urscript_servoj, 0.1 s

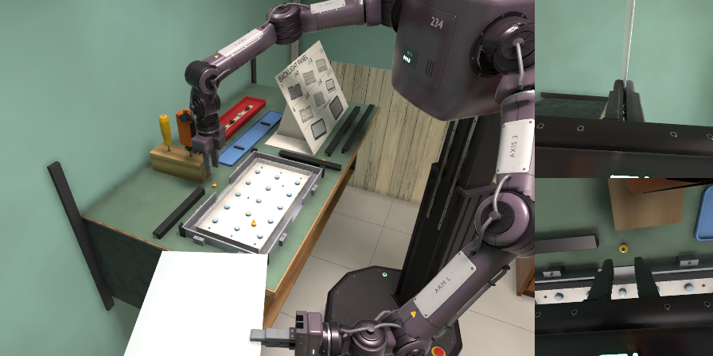R joints 79 25 -100 50 -72 2 158, 606 -241 79, 0 0 -100, -68 -73 0, 26. L joints 36 43 -97 47 59 13 -1, 626 335 68, 94 -34 0, 0 0 100, 1. Torso joints 867. Base. Camera 723 747 755, -23 -77 -59, -96 29 -1
servoj([1.3781, 0.4427, -1.7435, 0.8646, -1.2595, 0.0264, 2.7609]) # right
rq_move(195) # right
servoj([0.6234, 0.7426, -1.6959, 0.8188, 1.0360, 0.2282, -0.0204]) # left
rq_move(252) # left
set_torso([0.867])
set_base([0.000, 0.000, 0.0000])

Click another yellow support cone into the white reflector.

servoj([1.3621, 0.4313, -1.7468, 0.8438, -1.2435, 0.0252, 2.7520]) # right
servoj([0.6189, 0.7356, -1.6909, 0.8078, 1.0454, 0.2329, -0.0166]) # left
rq_move(255) # left
